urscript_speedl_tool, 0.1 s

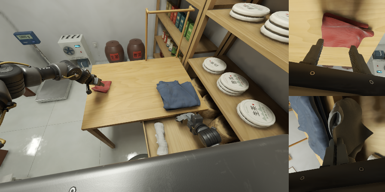R 289 649 298, -9 60 79, 7 80 -60, 3. L -350 614 549, 8 88 46, -99 0 16, 56. Base. Head -9 54. Camera 1503, 0 81 58, 100 0 0

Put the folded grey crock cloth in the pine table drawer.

speedl(in_tool([0.054, 0.017, 0.039, -0.04, 0.00, 0.00]), a=5) # right
rq_move(255) # right
speedl(in_tool([0.000, 0.000, 0.000, 0.00, 0.00, 0.00]), a=5) # left
rq_move(126) # left
set_base([0.000, 0.000, 0.00])
set_head([0.00, 0.00])
